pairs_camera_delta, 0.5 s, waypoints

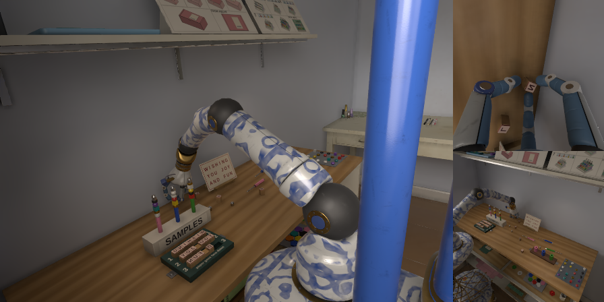R -207 192 1108, -27 86 42, -41 -50 76, 30, tips 0 -23 146, 20 11 146, -20 11 147. Base. Camera 546, -9 -94 -32

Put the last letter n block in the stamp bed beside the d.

position x=-1 y=+4 z=+2 rotation rx=-0.3 ry=-0.6 rz=+0.3 grip=-6 thumb thumb_x=+0 thumb_y=+5 thumb_z=+0 index index_x=-4 index_y=-2 index_z=+0 middle middle_x=+5 middle_y=-3 middle_z=+0 | base forward=+0 left=+0 turn_left=+0.0
